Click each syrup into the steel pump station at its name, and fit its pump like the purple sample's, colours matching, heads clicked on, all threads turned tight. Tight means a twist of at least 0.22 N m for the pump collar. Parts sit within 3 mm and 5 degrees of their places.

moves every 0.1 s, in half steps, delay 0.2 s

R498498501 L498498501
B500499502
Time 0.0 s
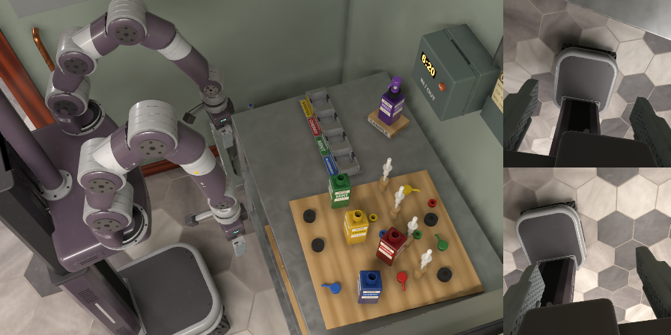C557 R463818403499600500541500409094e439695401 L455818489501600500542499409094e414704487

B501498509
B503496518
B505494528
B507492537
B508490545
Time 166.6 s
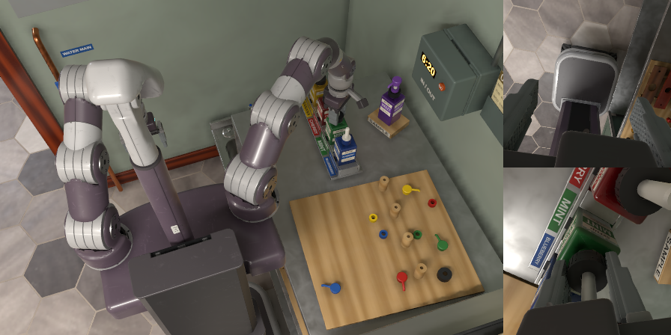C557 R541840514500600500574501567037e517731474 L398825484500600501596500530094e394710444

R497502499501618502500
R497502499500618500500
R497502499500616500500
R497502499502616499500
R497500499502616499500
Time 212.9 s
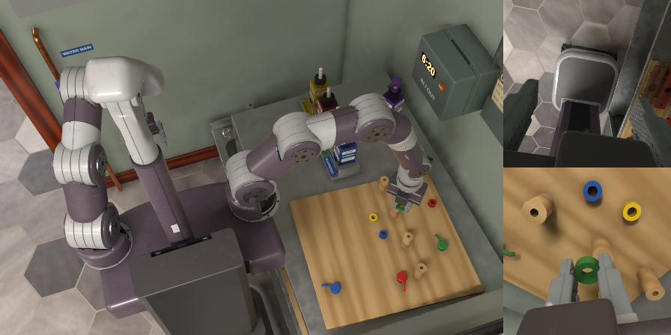C557 R578848442500600500413500550024e543729434 L398825484500600500596500530094e394711443

R436450581501490502500
R437450583501492502500
R443452585501492502500
R447452587501490502500
R450450589501490502500
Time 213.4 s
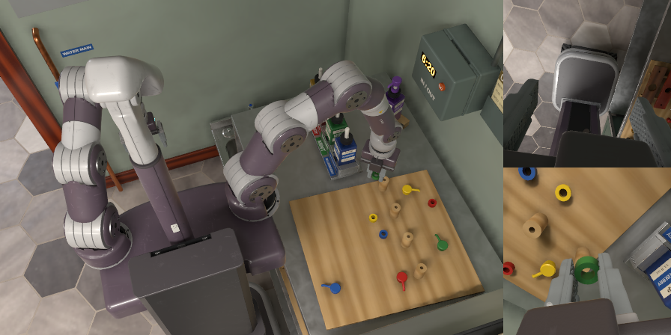C557 R562836462500600500410500543024e530717445 L398825484500600501596500530094e394711443

R453452590501492502500
R457458593501492502500
R462462597503490501500
R465470602503490501500
R467478605502490499500
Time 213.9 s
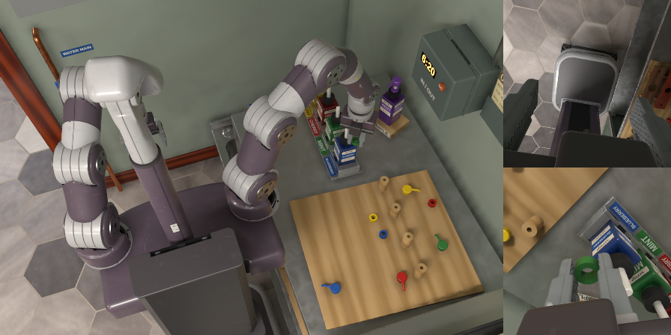C557 R550825485500600499407500536024e518713456 L398825484500600501596500530094e394711443

R471482601500492500500
R475484591501492502500
R484488567503494501500
R490492543503496501500
R495494519
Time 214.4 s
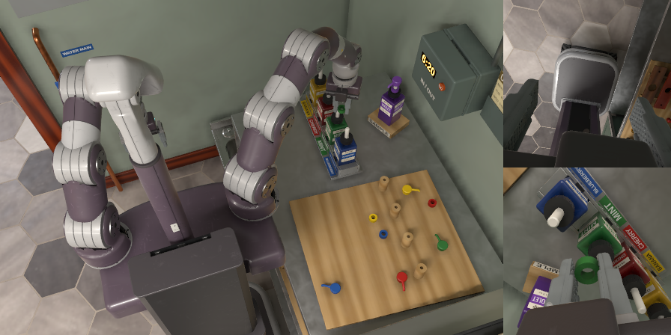C557 R542820510499600499404500528024e513717467 L398825484500600500596500530094e394711443

hold
hold
hold
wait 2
R500498496
hold
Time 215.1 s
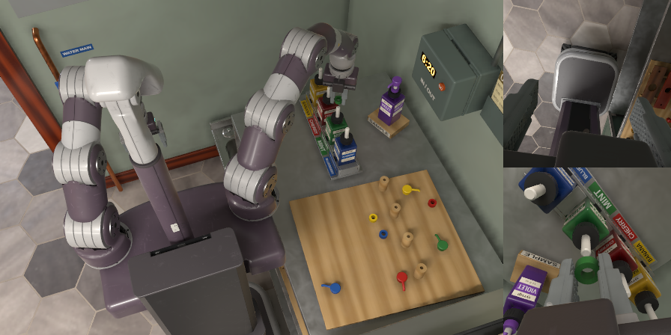C557 R541819514499600500404499527024e513718468 L398825484500600500596500530094e394711443

hold
R498496497
hold
R498498497
R499508498
R499518498
R501528497
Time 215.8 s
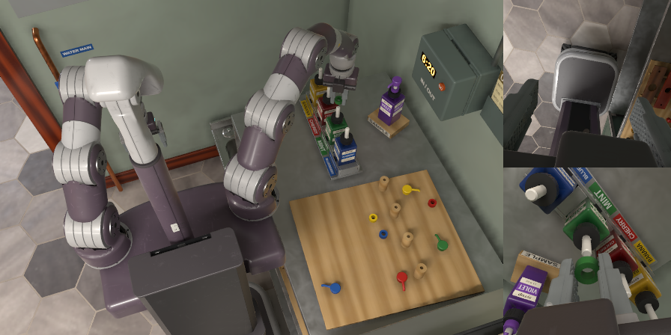C557 R541820514499600500404499527024e513718468 L398825484500600500596500530094e394711443

R501532497
R499528498
R498522497
R498526497
R499532498
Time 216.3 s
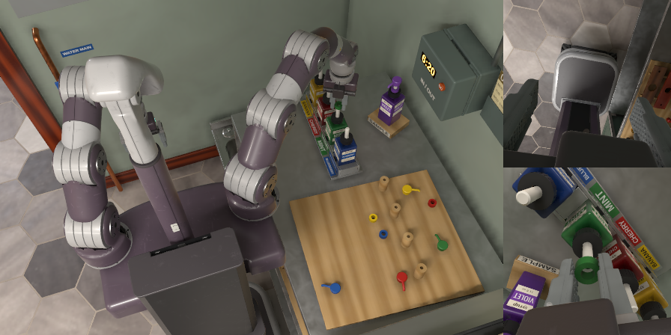C557 R542827514499600500404499527024e515723470 L398825484500600500596500530094e394710443

R499534498
R499532498
R498524497
R498516497
hold
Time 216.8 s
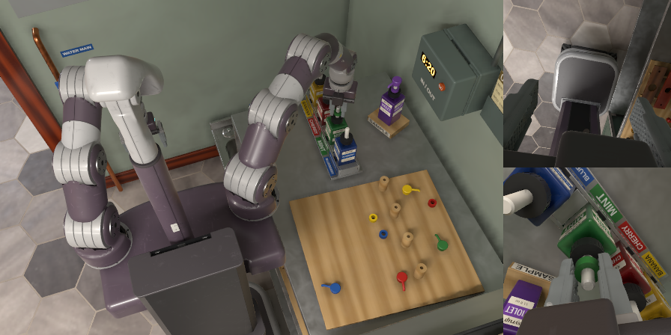C557 R542836514499600499404499527024e516728473 L398825484500600500596500530094e394711443

hold
hold
R499498498500500500521
hold
hold
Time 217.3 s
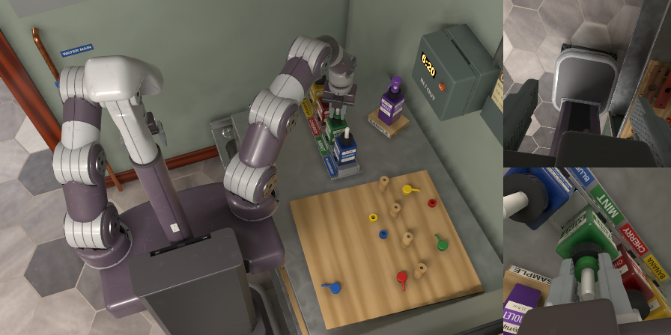C557 R542837514499600500404499527035e516729473 L398825484500600500596500530094e394711443

hold
R498496497
R498482497
R500466493500498500500
R501444478500492500500
R503434459500486500500
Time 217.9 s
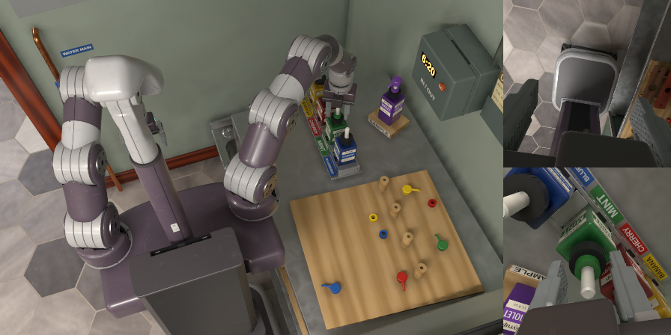C557 R542834514499600500404499527045e516727472 L398825484500600500596500530094e394710443

R509446432500474500500
R515468408500464500500
R524494395500458500500
R529514392498454501500
R537532397497454499500
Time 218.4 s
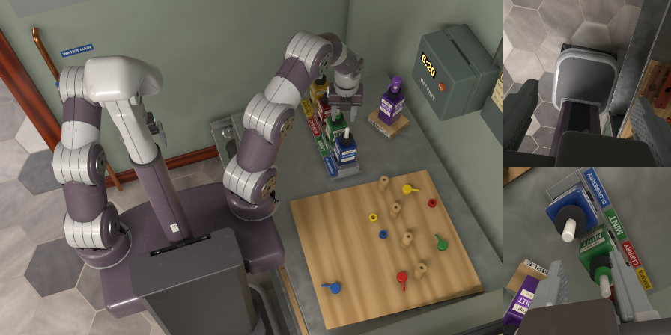C557 R545824496499600501400499502045e516714460 L398825484500600500596499530094e394711443

R543546403499452498500
R551552410499452498500
R559554414500452500500
R567556421499450498500
R574558429499450498500
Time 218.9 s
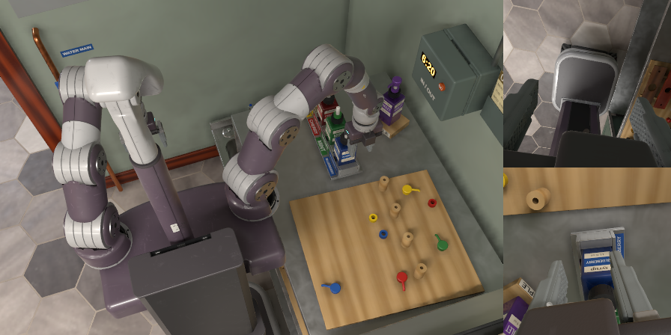C557 R558836472499600501408499461045e528719450 L398825484500600500596499530094e394711443

R579558437499452498500
R587558442499452498500
R593554453499452498500
R597554459499452498500
R599552467501454497500
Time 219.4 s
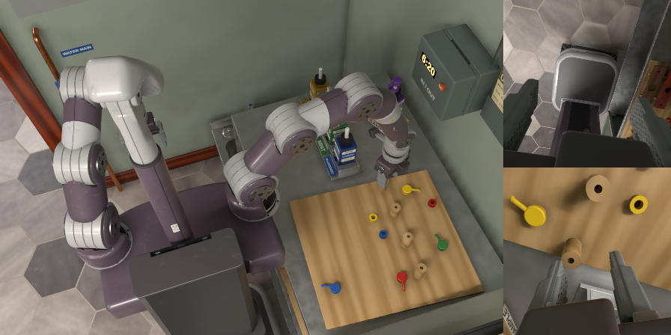C557 R579851458498600500433499426045e544735442 L398825484500600501596499530094e394711443

R602552472501456497500
R601548482501458497500
R595544488498462497500
R570532493500472496500
R545520494501482497500
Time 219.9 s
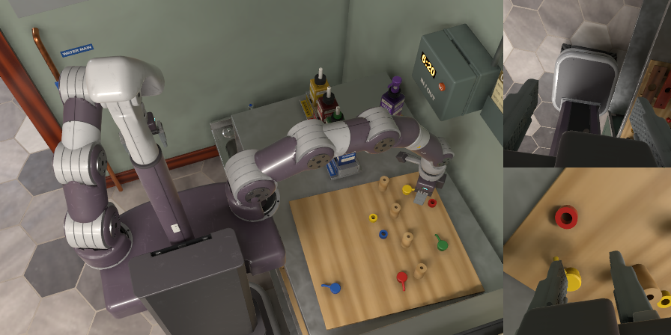C557 R605863453498600500466500406045e555761437 L398825484500600501596499530094e394711443

R521508497
R506502499
hold
hold
hold
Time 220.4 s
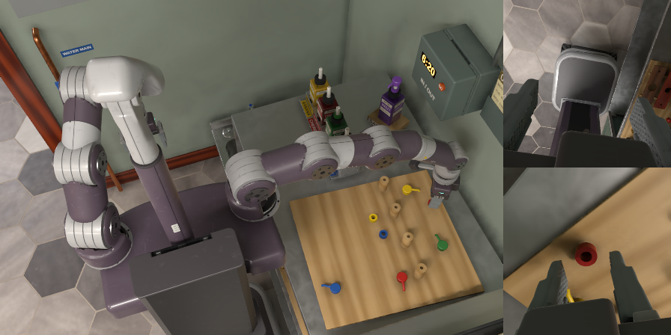C557 R611866453499600501473500404045e556770436 L398825484500600501596499530094e393711443

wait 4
R497508499
R497520499
R497528499
R499528498
R497524499
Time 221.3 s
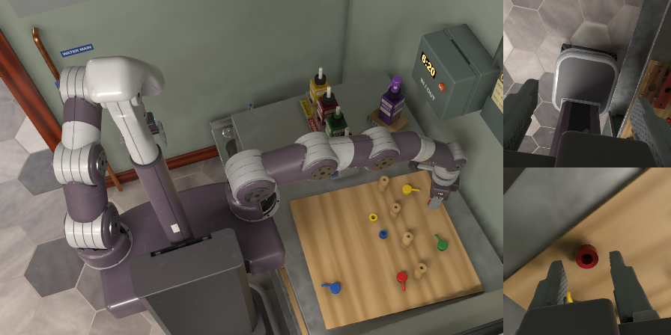C557 R611869453499600500473500404045e555775436 L398825484500600501596500530094e394711443

R497516499
R497506499
hold
hold
hold
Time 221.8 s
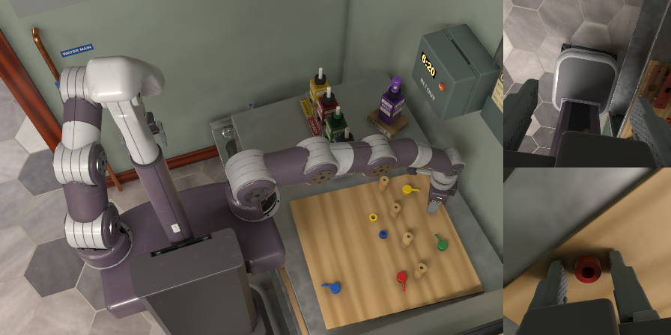C557 R611874453499600500473500404045e555780436 L398825484500600501596500530094e394711443

R499498498500500500476
hold
hold
hold
R495490499
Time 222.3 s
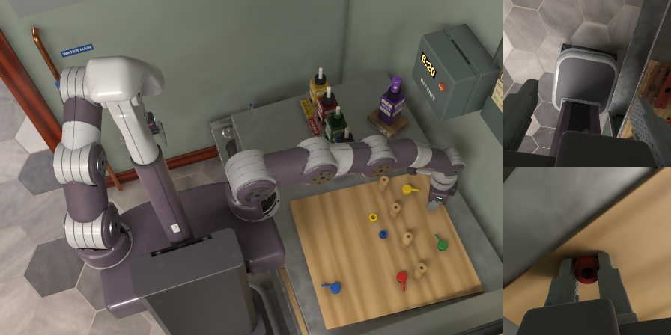C557 R611874453499600500473500404023e555780436 L398825484500600501596500530094e394711443

R492478498
R478460499
R455446499
R429438502
R407440504
